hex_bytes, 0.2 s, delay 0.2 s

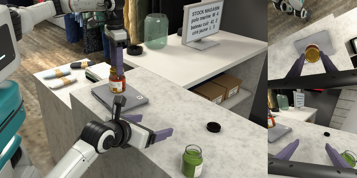R 59 499 638, 56 43 71, 79 0 -62, 104. L -70 444 936, 0 100 -1, -37 1 93, 59. Camera 594, 0 50 87, 100 0 0

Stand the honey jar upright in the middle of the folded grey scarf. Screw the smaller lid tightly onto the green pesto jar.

8007FF80080080080030780981A8728008008009D6
